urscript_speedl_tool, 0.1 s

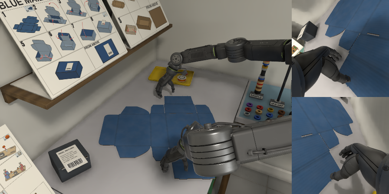R 118 703 1133, 19 98 6, -92 20 -32, 60, tips 13 3 105, 18 75 106, 3 76 105, -10 76 102, -24 77 91. L 119 724 630, 19 98 -8, 92 -21 -33, 60, tips 12 -3 105, 18 -76 106, 3 -76 105, -10 -76 102, -24 -77 91. Base. Camera 1507, 0 54 84, 100 0 0

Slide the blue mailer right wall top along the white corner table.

speedl(in_tool([0.002, 0.005, 0.067, 0.00, 0.00, 0.00]), a=5) # right
rq_move(63) # right
set_thumb([0.000, 0.000, 0.000]) # right
set_index([0.000, 0.000, 0.000]) # right
set_middle([0.000, 0.000, 0.000]) # right
set_ring([0.000, 0.000, 0.000]) # right
set_little([0.000, 0.000, 0.000]) # right
speedl(in_tool([0.000, 0.000, 0.000, 0.00, 0.00, 0.00]), a=5) # left
rq_move(65) # left
set_thumb([0.000, 0.000, 0.000]) # left
set_index([0.000, 0.000, 0.000]) # left
set_middle([0.000, 0.000, 0.000]) # left
set_ring([0.000, 0.000, 0.000]) # left
set_little([0.000, 0.000, 0.000]) # left
set_base([0.000, 0.000, 0.00])
